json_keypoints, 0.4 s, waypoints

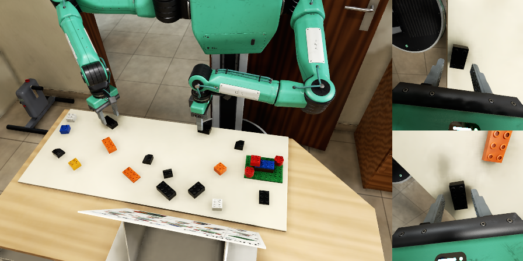R 352 -494 58, 1 0 -100, 80 -60 1, 52. L 383 -126 57, 1 0 -100, 95 -30 1, 52. Base. Camera 1188 -89 877, -68 -5 -73, -3 100 -5
{"right": {"points": [350.8, -493.3, 178.5, 323.0, -472.0, 58.2, 380.2, -515.1, 58.7]}, "left": {"points": [382.3, -126.0, 177.0, 417.1, -137.2, 57.2, 348.8, -115.5, 56.8]}, "base": [0.0, 0.0, 0.000]}

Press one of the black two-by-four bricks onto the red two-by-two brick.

{"right": {"points": [351.2, -493.5, 166.5, 323.5, -471.8, 46.3, 380.3, -515.4, 46.7]}, "left": {"points": [381.5, -126.5, 166.7, 417.0, -138.4, 47.2, 348.9, -116.1, 46.3]}, "base": [0.0, 0.1, 0.000]}
